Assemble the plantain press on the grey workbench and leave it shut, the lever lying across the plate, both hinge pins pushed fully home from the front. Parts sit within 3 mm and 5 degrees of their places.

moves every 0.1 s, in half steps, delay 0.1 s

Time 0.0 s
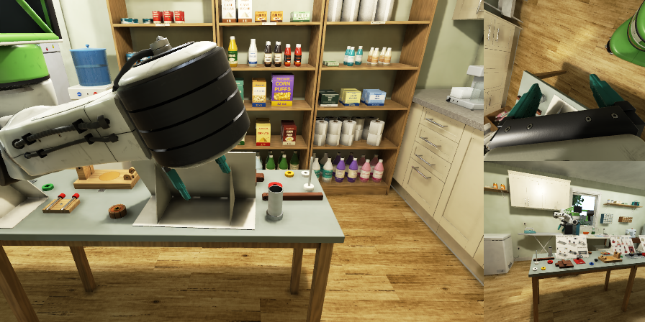C525 R482577381544589488421532447094e489516313

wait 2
B500498501
B500495502
B500492503
B500490504
B500488505
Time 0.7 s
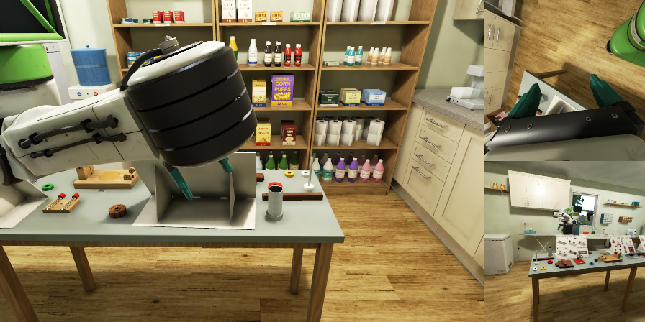C525 R484577382544589488422532446094e492516314

B500486506
B500483507
B500481508
B500478510
B501476511
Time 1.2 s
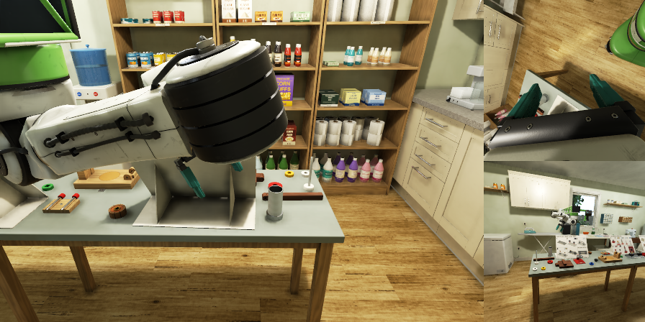C525 R491577384545589490424532444094e500516316

B501474511
B500472511
B500470513
B500467514
B501465514
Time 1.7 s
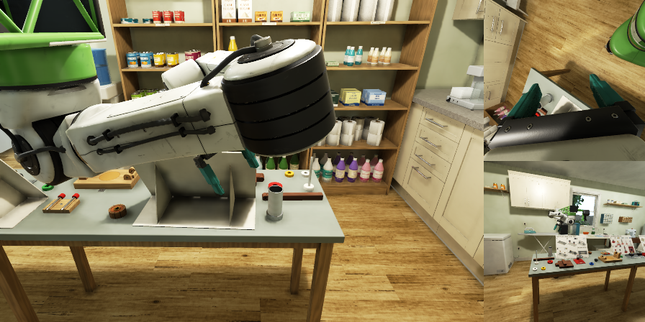C525 R501577388545589492426532440094e514516320

B501463515
B501461517
B501460517
B500458518
B500456519
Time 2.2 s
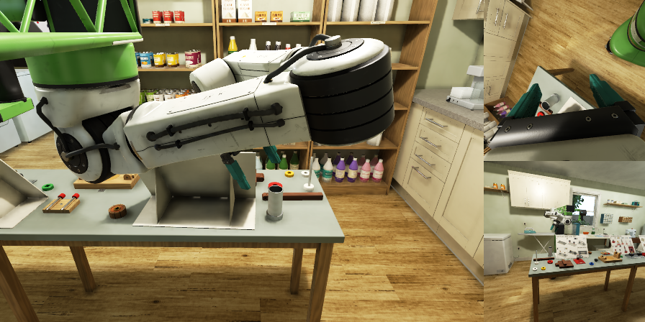C525 R515577394546589495430532436094e532516327

B501454519
B501453520
B501451521
B501449521
B501448521
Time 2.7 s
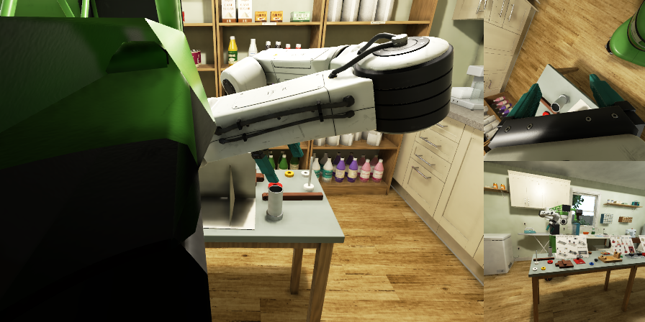C525 R532577402546589498435532431094e554516337

B501448522
B501446523
B502445524
B502444524
B501443524
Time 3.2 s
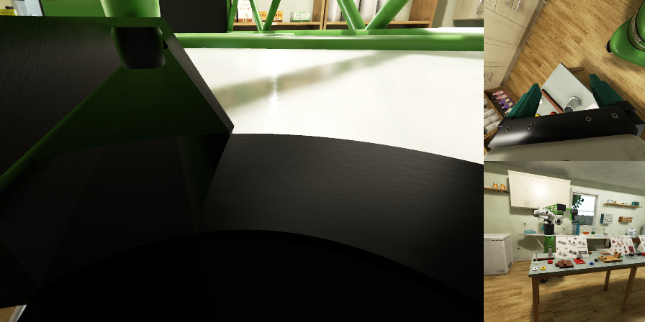C525 R550577414546589502442532425094e578516351

B501442524
B501441525
B502440525
B502440525
B501440526
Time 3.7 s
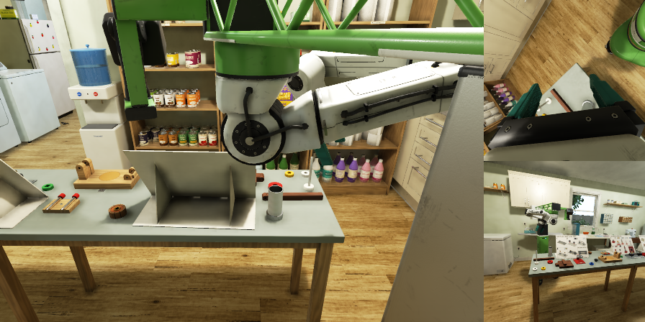C525 R569577427545589507449532420094e602516368

B501439526
B502439526
B502439526
B501439526
B501439525
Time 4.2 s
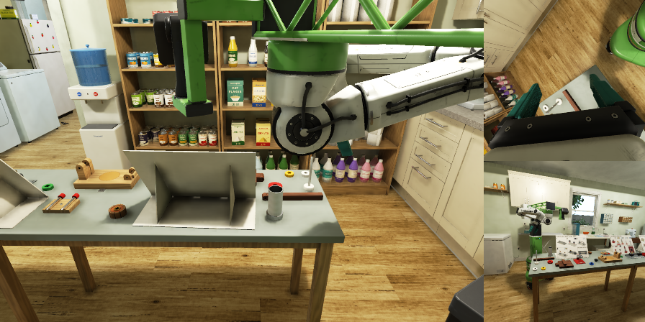C525 R586577443545589511457532415094e625516387

B502439525
B502439526
B501439526
B501440525
B502441525
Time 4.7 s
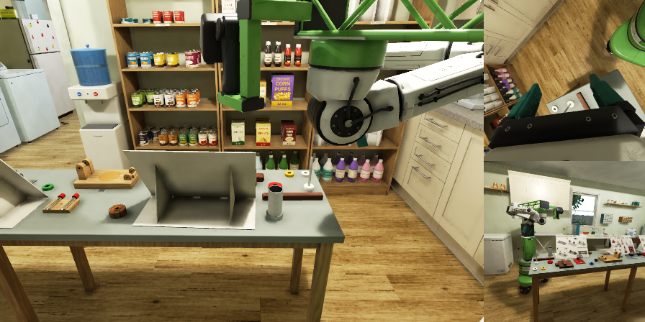C525 R602577461543589515466532412094e646516409

B502441525
B501441525
B501442524
B501444524
B501445524
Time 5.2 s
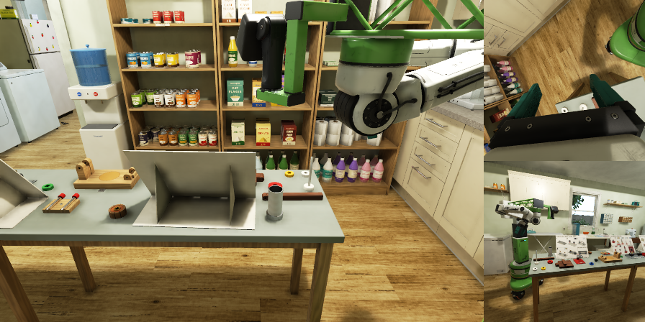C525 R615577479542589519474532409094e664516432

B501445523
B501446522
B501448522
B501450521
B501451521
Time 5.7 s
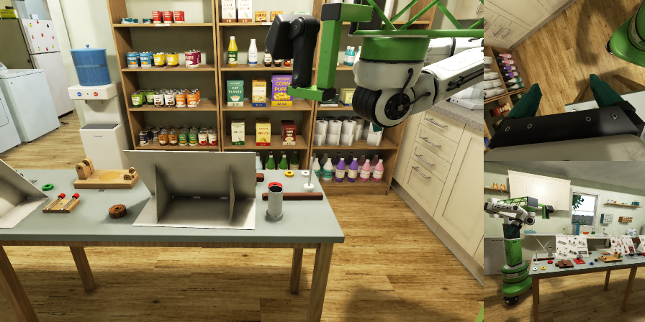C525 R626577497540589523482532407094e679516454

B501452520
B501454519
B501455519
B501457518
B501459517
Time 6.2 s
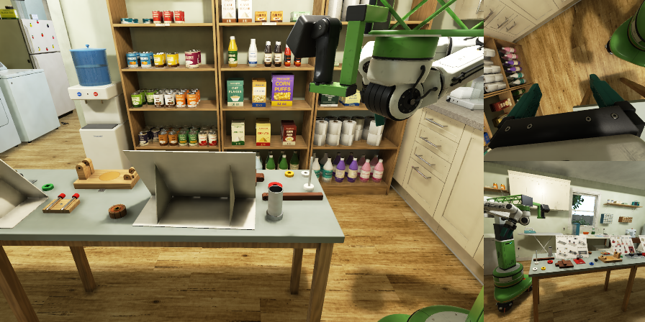C525 R634577513538589526489532406094e689516474

B501461517
B501463516
B501465515
B500467514
B500468513
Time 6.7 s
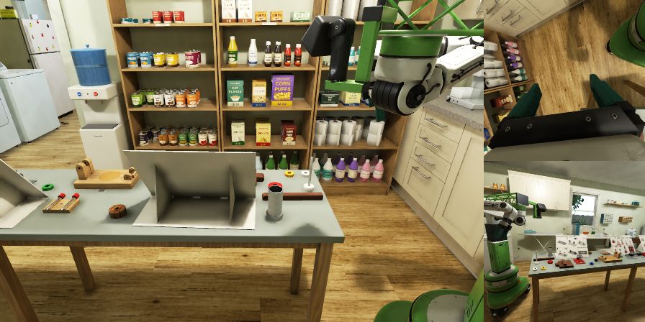C525 R639577526536589528495532405094e697516490

B500470512
B501473511
B501476511
B500478510
B500480508
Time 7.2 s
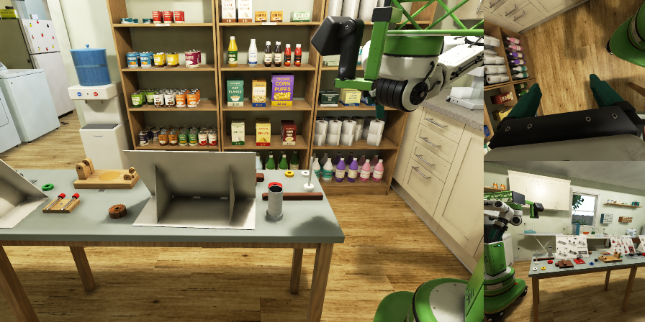C525 R642577536535589530499532405094e702516502

B500482507
B500485507
B500487506
B500489504
B500492503
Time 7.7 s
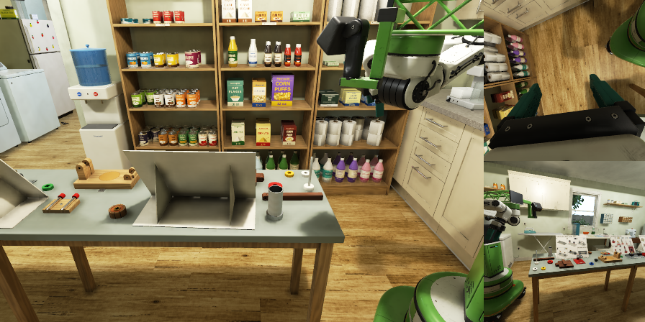C525 R644577541534589530501532405094e704516509

B500495503
B500497502
hold
B500498502
B501495504
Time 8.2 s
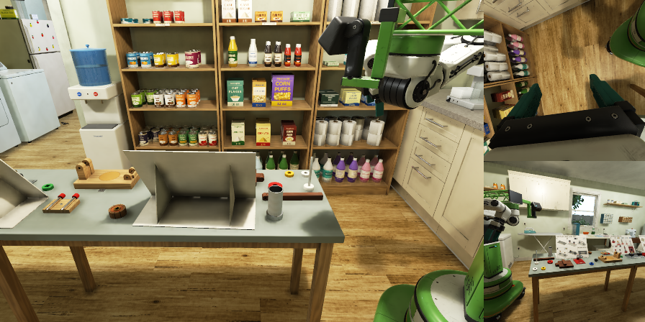C525 R644577542534589531502532405094e705516511

B502492507
B502489510
B503486513
B504484516
B504481519
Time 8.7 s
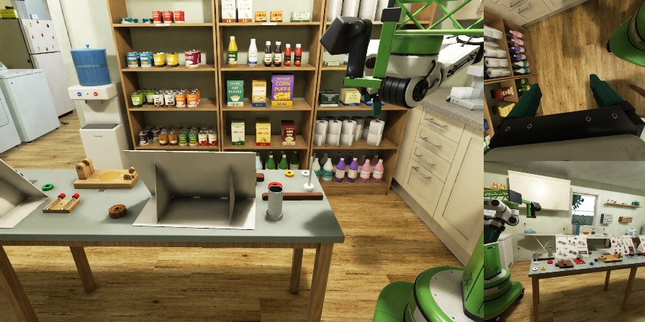C525 R641577546533589532506532405094e703516518

B505478521
B505475524
B506472527
B507469529
B508466531
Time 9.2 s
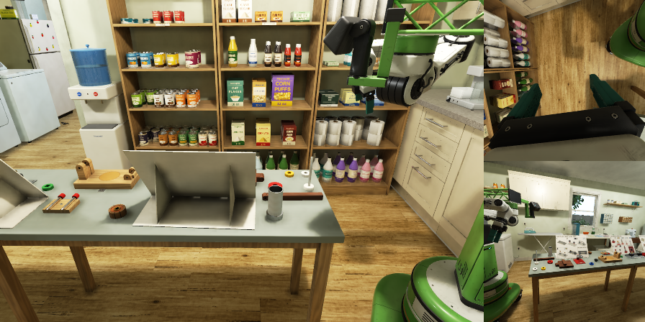C525 R635577554530589535515532406094e699516532

B508464534
B508462537
B509459539
B510457541
B511455543
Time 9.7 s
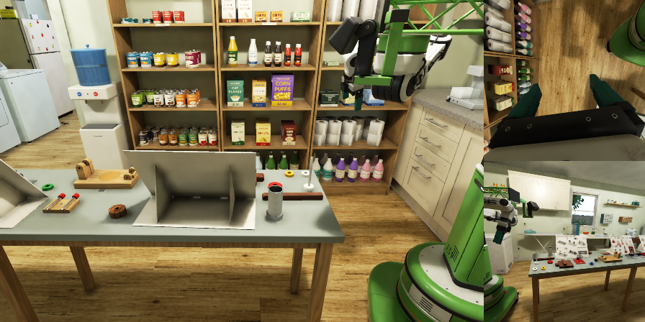C525 R624577565524589539528532409094e691516552

B511453545
B512450547
B513448549
B513447551
B513445553
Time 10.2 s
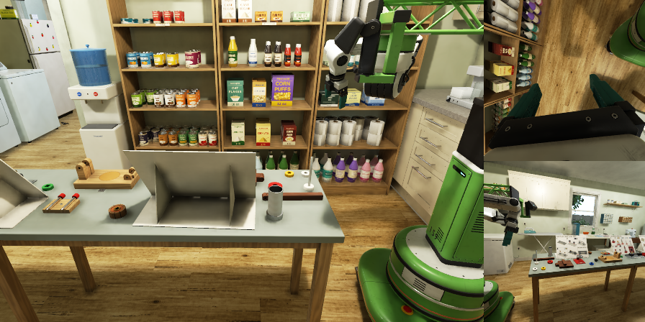C525 R607577577517589543544532416094e675516576

B514443554
B514442555
B515441557
B515439559
B516437560
